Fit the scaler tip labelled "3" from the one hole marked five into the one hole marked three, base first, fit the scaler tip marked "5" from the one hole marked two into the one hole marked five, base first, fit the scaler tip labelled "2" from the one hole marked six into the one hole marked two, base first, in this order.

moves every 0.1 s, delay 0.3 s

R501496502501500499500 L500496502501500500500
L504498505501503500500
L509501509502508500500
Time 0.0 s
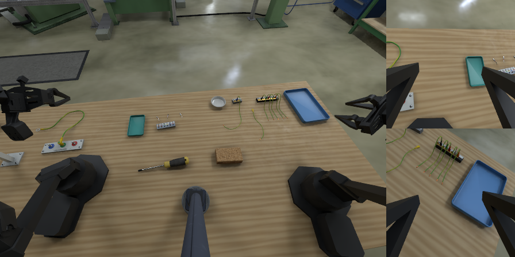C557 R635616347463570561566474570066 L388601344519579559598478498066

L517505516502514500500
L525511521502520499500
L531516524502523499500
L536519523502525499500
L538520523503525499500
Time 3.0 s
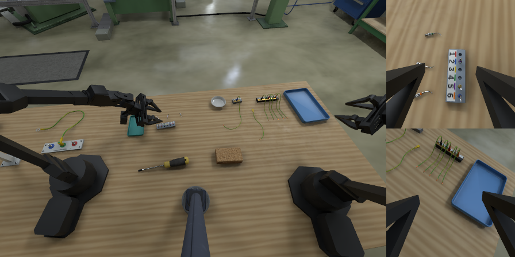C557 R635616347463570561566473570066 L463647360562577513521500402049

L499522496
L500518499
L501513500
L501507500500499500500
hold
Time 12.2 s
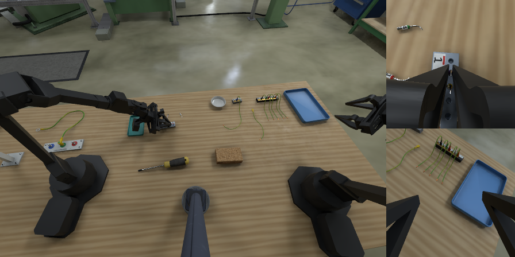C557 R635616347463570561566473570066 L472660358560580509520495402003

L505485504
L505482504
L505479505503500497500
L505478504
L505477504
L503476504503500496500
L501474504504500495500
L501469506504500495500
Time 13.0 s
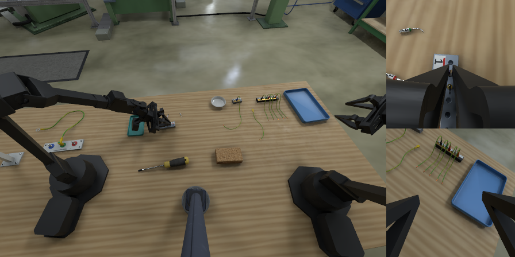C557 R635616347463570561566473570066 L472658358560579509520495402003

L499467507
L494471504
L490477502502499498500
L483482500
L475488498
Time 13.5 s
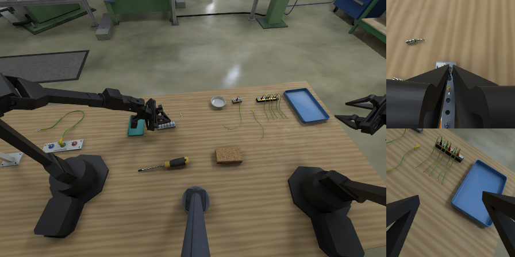C557 R635616347463570561566473570066 L472652358562578510520496402003

L475493499
L480498501
L487507503502499498500
L493515503
L496517503501499499500
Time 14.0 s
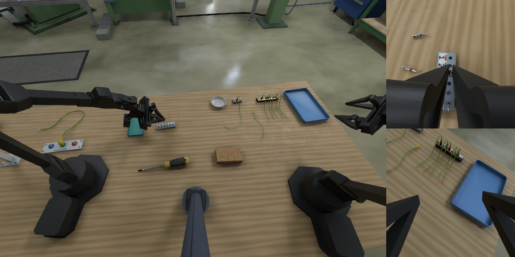C557 R635616347463570561566473570066 L465648357562578510520497402003

L497515502499498501500
L499509501
L499505501499499501500
L500503500
hold
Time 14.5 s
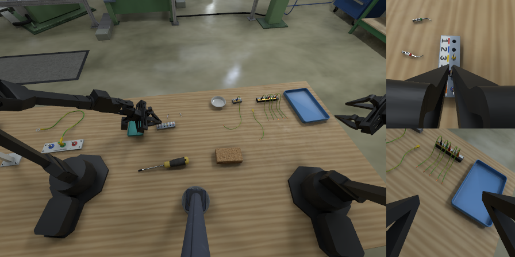C557 R635616347463570561566473570066 L462654357563577511519498402003

hold
hold
L503496501500500499500
L504494501500501498500
L505494500
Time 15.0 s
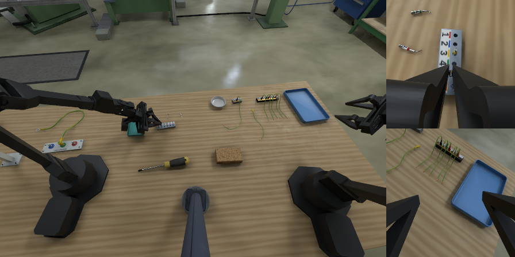C557 R635616347463570561566473570066 L461656357561578510520497402003

L505494500500501498500
L505494502500501498500
hold
hold
L504494504
hold
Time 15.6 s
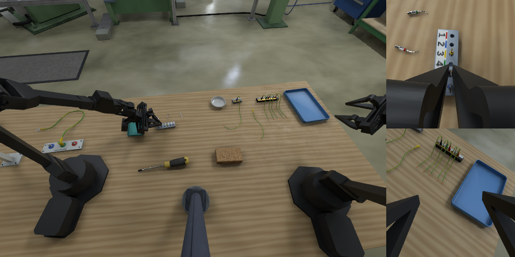C557 R635616347463570561566473570066 L462656356562578508519495402003

L504494505
L504495505
L504497505501500499500
L504499505
L504499505501500499500
L505499505501500499500
L505499506501500500500
L505499506501500500500
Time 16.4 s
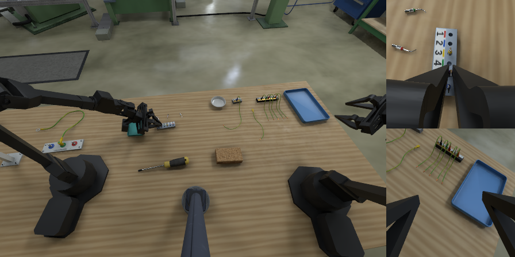C557 R635616347463570561566473570066 L462657356562578507519494402003

hold
hold
hold
hold
L505496504
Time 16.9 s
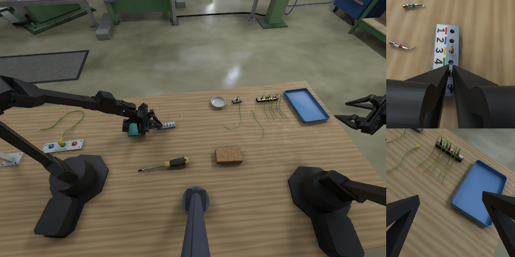C557 R635616347463570561566473570066 L462659356561579506519494402003

L505498504501500499500
hold
L505496504501500499510
L504493504
L504491503502500498500
hold
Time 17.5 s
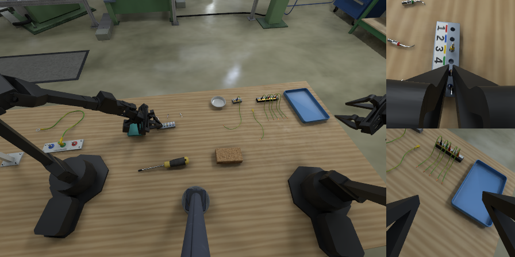C557 R635616347463570561566473570066 L462660356561579506519493402003

hold
hold
hold
L503488502505501497500
L502484502506502496514
L499484501
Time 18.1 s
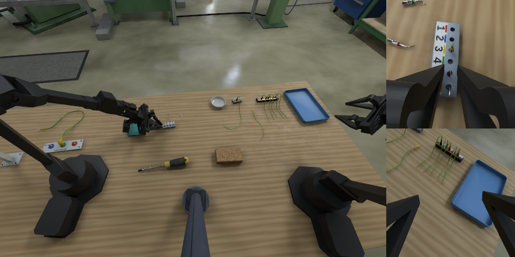C557 R635616347463570561566473570066 L462660356561579506520492402013

L494486501
L490494501502499499500
L488501501501499500500
L492503501
L496502502
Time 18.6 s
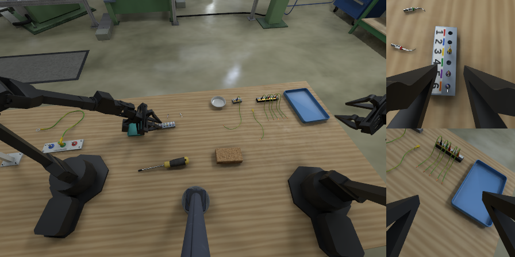C557 R635616347463570561566473570066 L461657356562578508517496402027

L498501502500499499500
hold
hold
hold
L499494504502499499500
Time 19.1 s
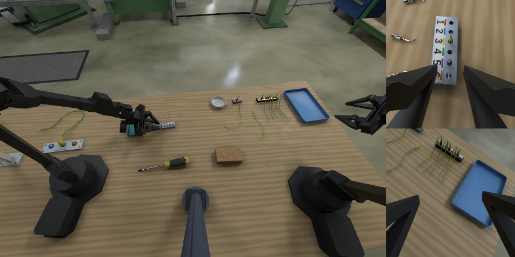C557 R635616347463570561566473570066 L459659355562578508518496402027

L500491505503499499500
L500490505
L500490504503499499472
L501492504
hold
L502494503
hold
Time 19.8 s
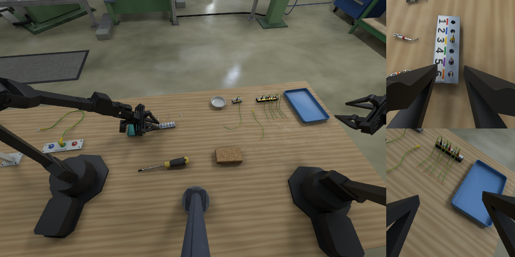C557 R635616347463570561566473570066 L459659356562578509518497402025

hold
hold
hold
L502494503501500499510
hold
L503496503
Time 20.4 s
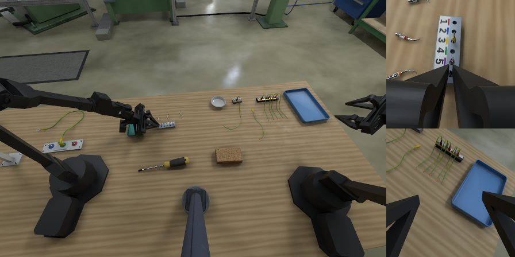C557 R635616347463570561566473570066 L459659356562578510519497402004

L504497503
hold
L504498503
hold
hold
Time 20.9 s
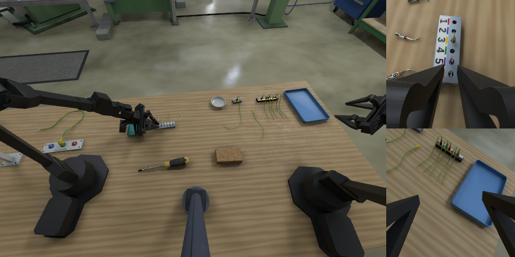C557 R635616347463570561566473570066 L459659356562578509519497402014

hold
L503495502501500499486
L502494503
L502494503502500499500
hold
hold
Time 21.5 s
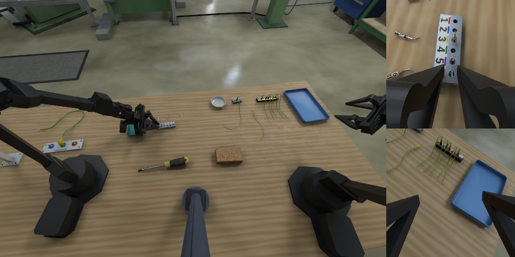C557 R635616347463570561566473570066 L459659356562578510519497402013

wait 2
L503492503
L503490504502500498500
L504488504
L504485505
L505482505503500497500
L505480506
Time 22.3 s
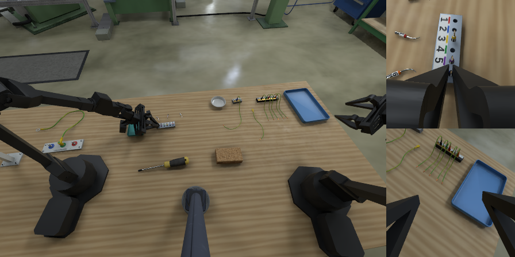C557 R635616347463570561566473570066 L458659356561578510519497402003

L505476506503502496500
L504473506502503496500
L505469506502504497500
L506469505
L510475505502502498500
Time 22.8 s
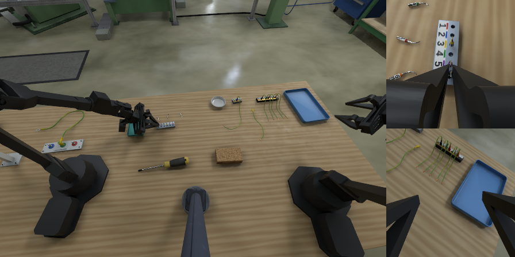C557 R635616347463570561566473570066 L459657356562578509519497402003

L515482505501501499500
L529489508
L542493510
L542497510
L533500508
